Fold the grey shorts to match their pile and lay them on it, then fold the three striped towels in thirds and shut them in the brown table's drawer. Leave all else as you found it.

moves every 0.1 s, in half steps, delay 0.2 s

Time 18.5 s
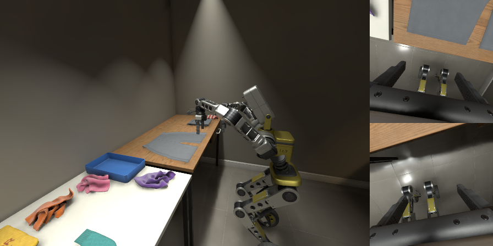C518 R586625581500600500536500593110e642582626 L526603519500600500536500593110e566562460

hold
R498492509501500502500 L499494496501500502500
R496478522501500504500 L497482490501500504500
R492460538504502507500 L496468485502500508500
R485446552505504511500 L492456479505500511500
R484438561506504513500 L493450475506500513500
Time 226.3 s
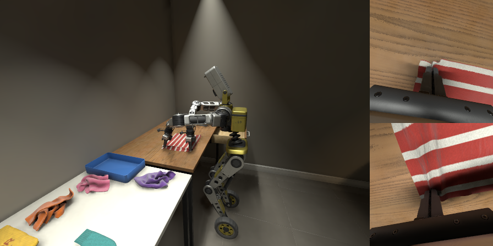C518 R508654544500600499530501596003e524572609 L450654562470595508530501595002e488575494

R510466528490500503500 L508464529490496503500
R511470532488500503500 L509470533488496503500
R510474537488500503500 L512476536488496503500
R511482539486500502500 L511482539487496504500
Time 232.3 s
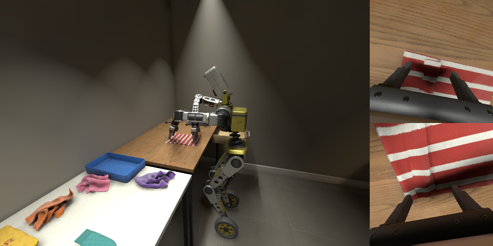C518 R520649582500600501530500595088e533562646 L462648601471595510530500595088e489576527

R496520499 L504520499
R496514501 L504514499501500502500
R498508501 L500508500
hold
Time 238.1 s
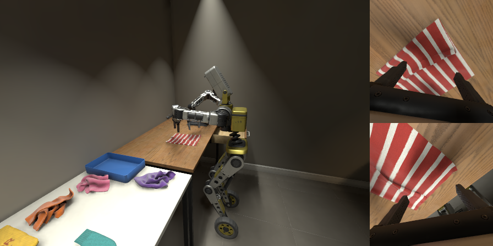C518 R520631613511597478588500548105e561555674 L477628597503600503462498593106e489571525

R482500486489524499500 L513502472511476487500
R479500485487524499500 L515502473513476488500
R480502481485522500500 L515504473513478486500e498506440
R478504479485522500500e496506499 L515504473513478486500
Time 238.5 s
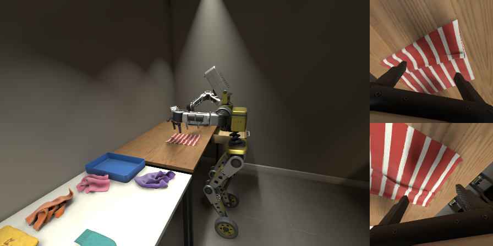C518 R516631611509595471594501533105e561556674 L479629592512599511448497585106e487573517

R475504476487522499500 L517504472515476487500
R476506473487522499500 L517508472515476487500
R478508473487522499500 L515510473513478488500
R476506473485522500500 L516510477513478488500
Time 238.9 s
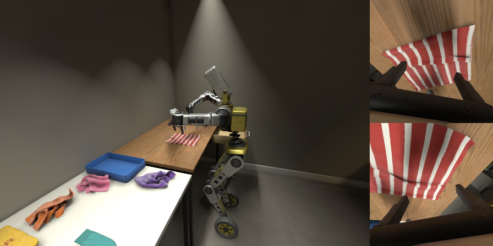C518 R511632606504591460599503517105e560558674 L483630585519595524433494574106e487575503

R475508470485522500500 L516512477515476487500
R475510470487524499500 L516514477515476486500
R477512469487524499500 L514516482515478486500
R477514469485522500500 L513516486513478488500
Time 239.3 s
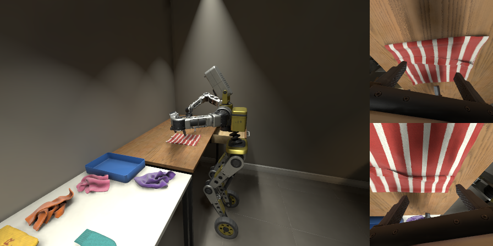C518 R506634600496587450600504499105e558561674 L486632580522590538420494560106e489579490

R479514470485522500500 L511518487513476488500
R479514470487522499500 L508520490515476487500
R483518469487522499500 L505522495515478487500
R484524471487522499500 L503526497513480488500
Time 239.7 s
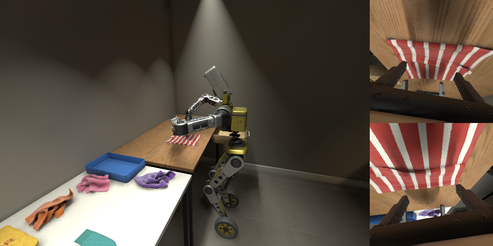C518 R501636593487581443598502481105e555564672 L489636577522583551410497544106e493584480

R489540474492514500500e476512482 L503542503508486492500
R491558475496506499500e468524476 L502560506503494497500
R492560479 L502562508
R494550487 L504552507
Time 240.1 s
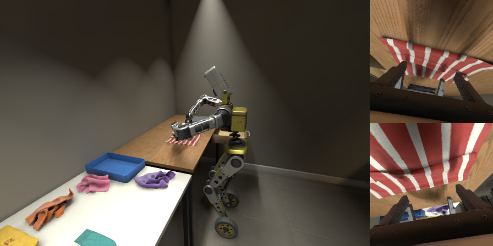C518 R498644587480577439595500469105e550567669 L490644577521577561405501532106e496589474

R498528494 L501530504
R499510498
hold
hold
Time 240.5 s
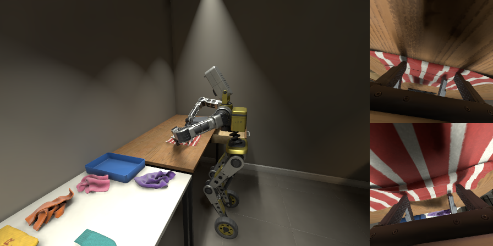C518 R496653584480577439595499468105e546573666 L490653578521577561405500532106e496594477

L500500500
L500504500
L500506500
L500506500
L500504500
L500506500
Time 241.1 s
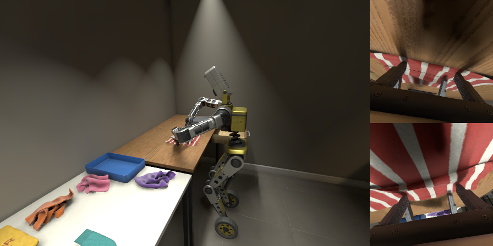C518 R496653584480577439595499468105e546572666 L490653578521577561405500533106e496594477

hold
L500508500
hold
hold
R500502500 L500510500
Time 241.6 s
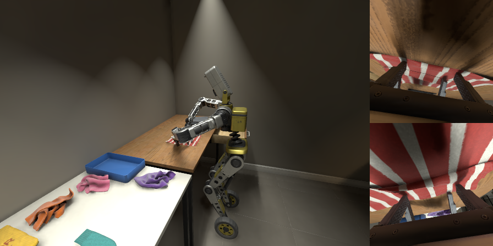C518 R496653584480577439595499468105e546572666 L490654578521576561405500533106e496595477

R500506500
R500508500
R498506501
R502504506
R504504515
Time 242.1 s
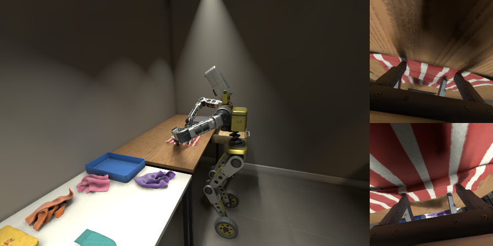C518 R497654584480577439595499468105e545573665 L490654578521576561405500533106e496595477

R506502523
R509502525
R508502523
R506502523
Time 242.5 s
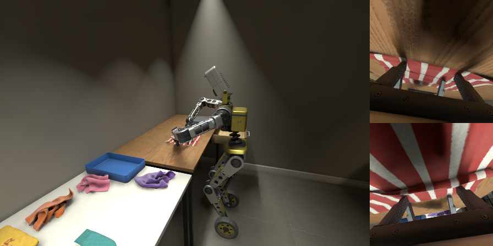C518 R498654587480577439595499468105e547574668 L490654578521576561405500533106e496595477

R506504523
R506504523
R509502525
R509504525
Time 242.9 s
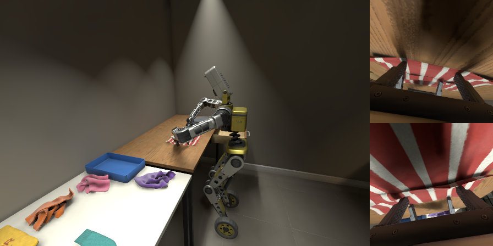C518 R499654592480576439595500468105e551575671 L490654578521576561405500532106e496595477

R507504525
R507504525
R507504525
R507504525
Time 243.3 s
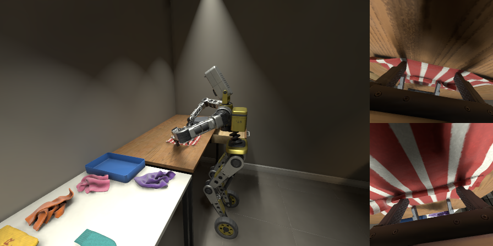C518 R501654597480576439595499468105e556576675 L490654578521576561405500532106e496595477

R507504525
R509504525
R507504527
R507504527
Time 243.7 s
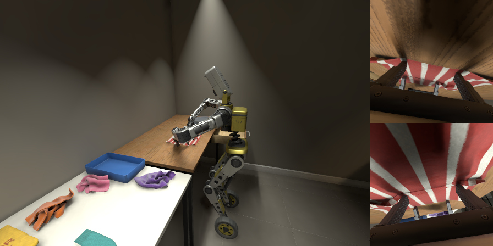C518 R503654602480576438595499469105e560577677 L490654578521576561405500533106e496595477

R507504527
R507504525
R506504521
hold
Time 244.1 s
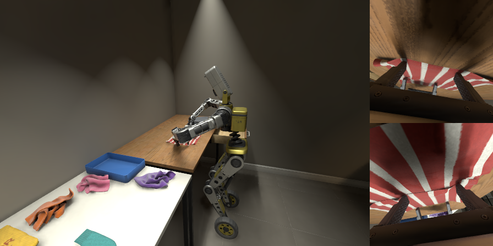C518 R505654607480576439595499468105e565578680 L490654578521576561405500532106e496595477

hold
hold
hold
hold
R499490502 L501498496
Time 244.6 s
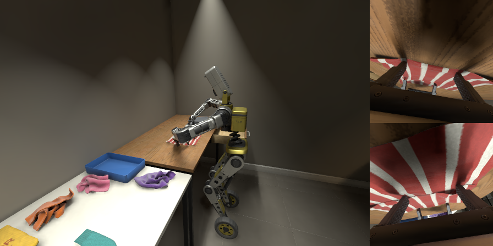C518 R505654609480577439595500468105e567578681 L490654578521576561405500533106e496595477

R498476507 L500484494
R497460511 L499464496498498501500
R497452513501502502500 L499452498
R499458511 L499458498498500501500
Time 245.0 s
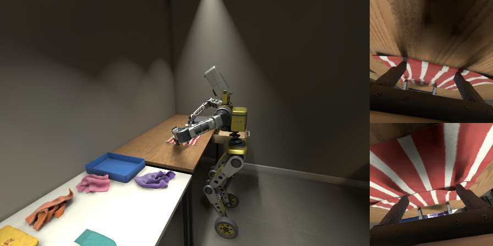C518 R505649610480577439595499468105e569576682 L490650577521577561405500532106e496593476

R500470506 L499472498
R499486504 L499484498
hold
R500500500
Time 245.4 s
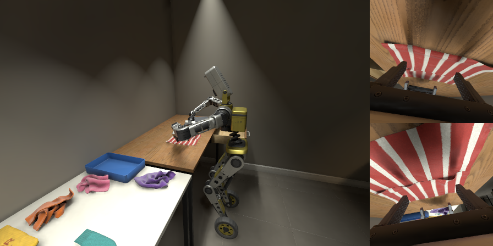C518 R505642612479577440595500468105e572573683 L490643577520577560405500532106e496590475

hold
R498498501500498500460 L501500502500500500460
R492494510504494501460 L504494501497506503460
R485488521511488501460 L509486502495512505460
R480480533517482502468 L516480504492520508462
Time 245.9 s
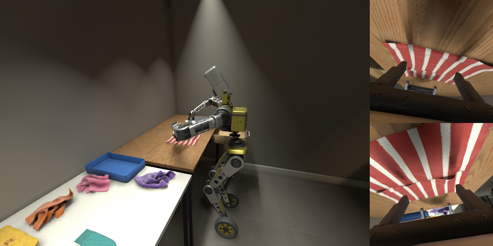C518 R505642612480577439595500469076e571573683 L490643577521578560405500532086e496589475

R474478540523476500500 L522476504488526510500
R471478545525474501500 L525474508486528510500
R472480543523474502500 L525478510487528512500
R474480540523474502500e472476481 L524480512487528512500
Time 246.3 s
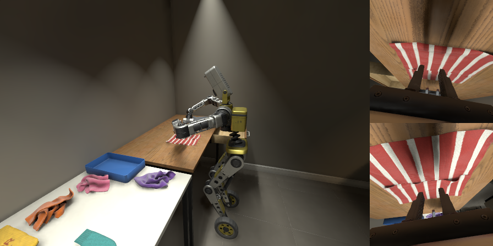C518 R501638619487584447598504481033e568570681 L493639578524582552411497545033e494587479

R474482540523474502500e469474477 L524482512487528512500
R475486538525474501500 L525484514486526510500
R477488536525474501500 L526486518486528510500
R476490532523474502500 L524490520489528511500
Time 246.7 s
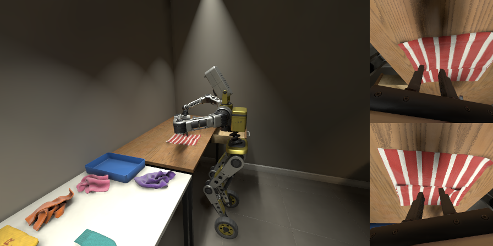C518 R494634629496593463600506505033e560564676 L499634580525590536424495565033e489581490

R477492529523474502500 L524492520489528511500
R480494526523474502500e486492485 L524494520487528512500e491474558
R482496524523476502500e477486477 L525494522487526512500
R481498520523474502500 L525496524488526510500
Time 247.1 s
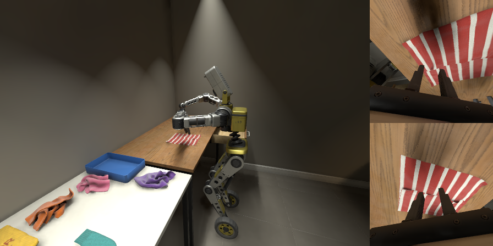C518 R489631636501598480597505526033e555561671 L505632585524595522441496580033e487577502

R481498516524474504500 L523500523488528510500
R482502511519472507500 L524502527492530510500
R484504509511468509500 L526504532498530509500
R483506507510468512500 L526506534500528508500
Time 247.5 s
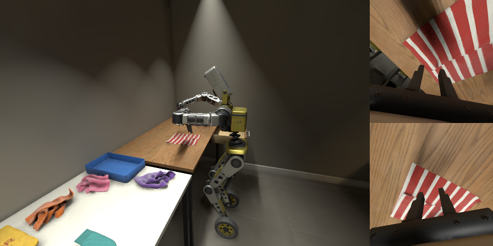C518 R485631640501600497589500545033e550559667 L510631590519598509459500591033e487574516

R483508505510468512500 L527510538500528508500
R483512505509468510500 L528512542500530508500
R483516505509468510500 L529516544500530508500
R484518502510468512500 L529518546498530509500
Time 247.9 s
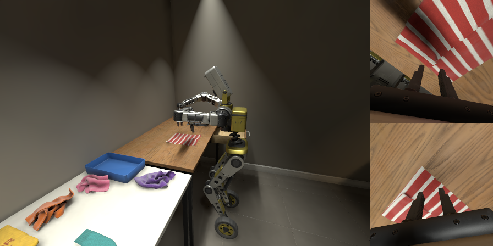C518 R482632642494600503578503563033e550559667 L516632596515599505478498597033e489574524

R486518502510468512500 L530520550498530509500
R485522500510468512500 L531522552500528508500
R487524499509468510500e498506501 L531526554500528508500
R489526497509468510500e501506502 L532528555501530510500
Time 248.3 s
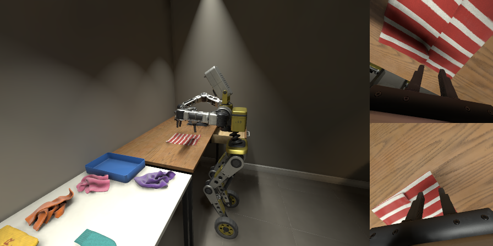C518 R478636642483598508557503582033e550561667 L523637608508600501504499600033e495575542

R490528494508470512500e501510504 L532528555500530508500
R492524494507476509500e498508501 L525524547502524506500
R495518495505482505500 L517518533501516504500
R497508497503490503500 L509510516501508504500
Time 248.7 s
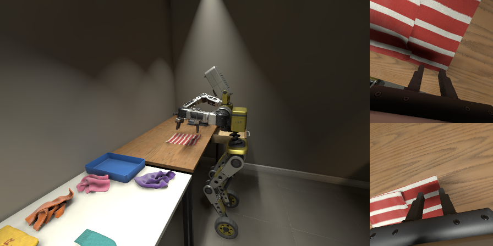C518 R476642641473596509536501593033e550563668 L530643620502600499525500597033e503578555

hold
R500500500
hold
L500500500
